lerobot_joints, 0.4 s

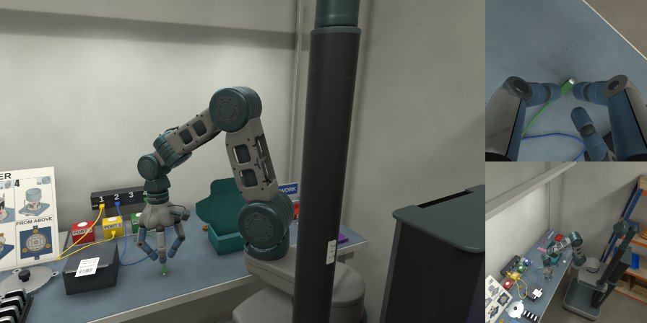R joints -25 -14 10 121 -6 52 -36, 433 282 62, -8 1 -100, 19 98 0, 25, tips 0 -22 158, 24 0 157, 0 22 158, -127 0 135. Torso joints 570. Base. Camera -309 400 543, 86 -44 -27, -45 -89 0
{"j1.pos": -25.2, "j2.pos": -14.0, "j3.pos": 9.8, "j4.pos": 121.4, "j5.pos": -5.5, "j6.pos": 51.6, "j7.pos": -35.6, "grip.pos": 16, "thumb_x.pos": 0.0, "thumb_y.pos": -21.9, "thumb_z.pos": 157.8, "index_x.pos": 24.0, "index_y.pos": 0.0, "index_z.pos": 157.4, "middle_x.pos": 0.0, "middle_y.pos": 22.0, "middle_z.pos": 157.5, "ring_x.pos": -127.4, "ring_y.pos": 0.0, "ring_z.pos": 134.6, "t1.pos": 570.0, "forward.pos": 0.0, "left.pos": 0.0, "turn_left.pos": 0.0}

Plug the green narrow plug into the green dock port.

{"j1.pos": -24.7, "j2.pos": -14.1, "j3.pos": 14.3, "j4.pos": 121.5, "j5.pos": -5.0, "j6.pos": 47.0, "j7.pos": -37.3, "grip.pos": 16, "thumb_x.pos": 0.0, "thumb_y.pos": -21.8, "thumb_z.pos": 157.8, "index_x.pos": 23.5, "index_y.pos": 0.0, "index_z.pos": 157.6, "middle_x.pos": 0.0, "middle_y.pos": 21.4, "middle_z.pos": 157.7, "ring_x.pos": -127.5, "ring_y.pos": 0.0, "ring_z.pos": 134.6, "t1.pos": 570.0, "forward.pos": 0.0, "left.pos": 0.0, "turn_left.pos": 0.0}
